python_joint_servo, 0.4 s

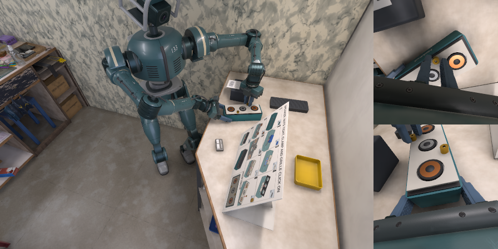R joints 82 -12 -121 97 1 -42 -80, 329 267 17, 35 80 -49, 92 -40 0, 80. L joints 42 84 -46 122 84 -89 -37, 347 374 73, 0 -1 -100, 96 30 0, 19. Torso joints 340. Base. Camera 987 -227 830, -63 23 -74, 40 91 -6
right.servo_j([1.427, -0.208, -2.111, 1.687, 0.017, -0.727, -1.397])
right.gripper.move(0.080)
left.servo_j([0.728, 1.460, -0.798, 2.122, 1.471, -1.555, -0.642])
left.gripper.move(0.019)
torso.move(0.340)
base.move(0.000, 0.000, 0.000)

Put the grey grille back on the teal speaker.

right.servo_j([1.427, -0.208, -2.111, 1.687, 0.018, -0.729, -1.396])
right.gripper.move(0.070)
left.servo_j([0.737, 1.461, -0.789, 2.124, 1.482, -1.569, -0.641])
left.gripper.move(0.027)
